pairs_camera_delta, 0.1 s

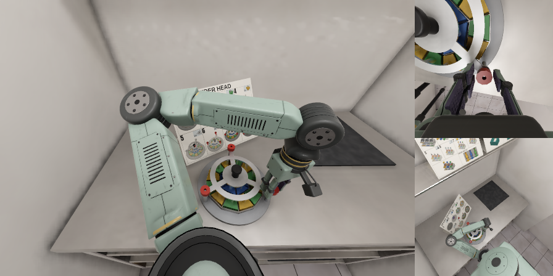R 207 156 432, 0 73 68, 97 -17 18, 38. Base. Camera 509, 0 -73 -68

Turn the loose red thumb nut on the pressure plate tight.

rotation rx=+0.0 ry=-19.7 rz=-18.4 | base forward=+0 left=+0 turn_left=+0.0
